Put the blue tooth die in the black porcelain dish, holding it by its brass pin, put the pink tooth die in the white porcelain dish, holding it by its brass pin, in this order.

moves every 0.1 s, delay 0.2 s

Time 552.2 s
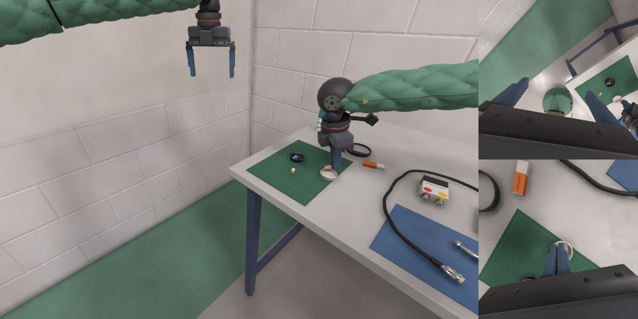C533 R577596382524597500502500400001e661512305 L484540424500600500599500487110e385502347

R499510498
R499508499
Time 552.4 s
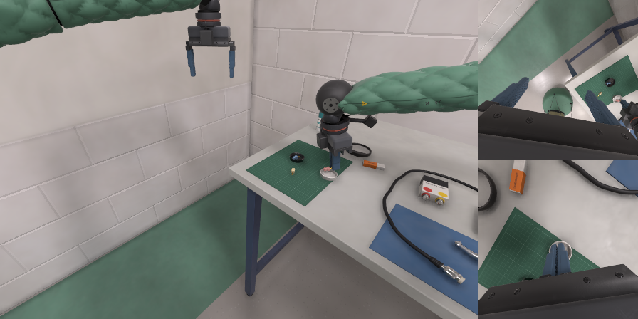C533 R577598382524597500502500400001e661513306 L484540424500600500599500487110e385502347

R500504499500500500510
R500501499500500500509
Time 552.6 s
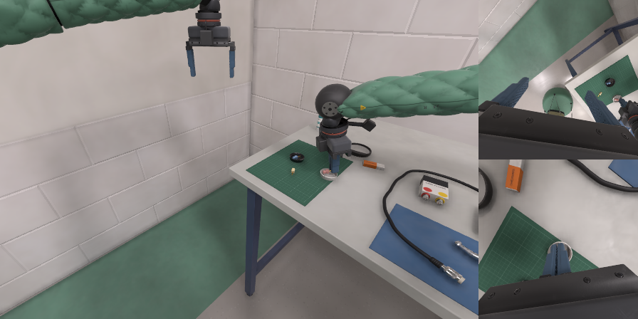C533 R577600382524597500502500400001e661514307 L484540424500600500599500487110e385502347

hold
hold
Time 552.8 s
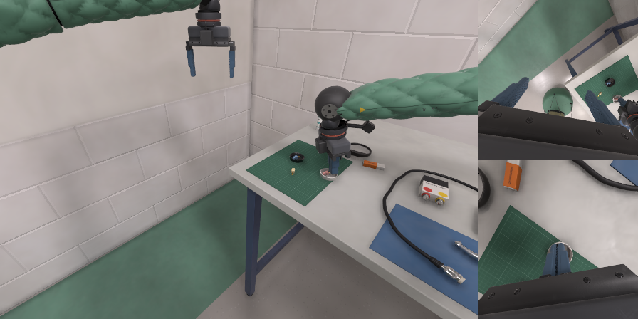C533 R577600382524597500502500400002e661514307 L484540424500600500599500487110e385502347

hold
hold
